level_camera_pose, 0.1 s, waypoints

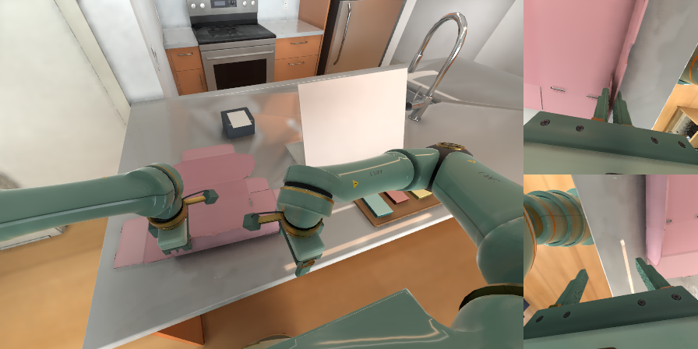R 66 439 182, 0 100 0, -30 0 95, 85. L -181 469 213, -1 100 1, 27 1 -96, 9. Base. Camera 521, 0 73 68, 100 0 0
R517610296500600500470500595085 L455617303499600501527501404009 B500500500

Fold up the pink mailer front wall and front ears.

R514617306 L455617303500600500527500404005
